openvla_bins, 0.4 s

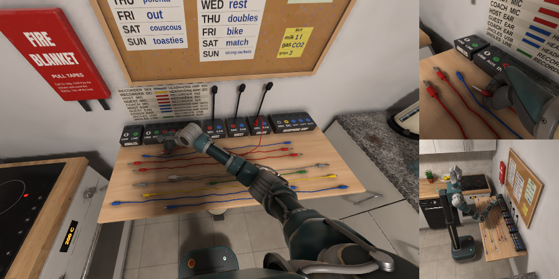R -206 51 731, -37 72 59, -47 -69 54, 7, tips 15 31 125, 15 63 125, 6 44 74, -10 40 66, -22 39 60. Base. Head -7 52. Camera 1546, 0 -62 -78

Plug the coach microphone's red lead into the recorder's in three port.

128 128 128 128 128 128 12 129 135 127 129 124 128 128 128 128 128 128 128 128 128 128 128 128 128 128 128
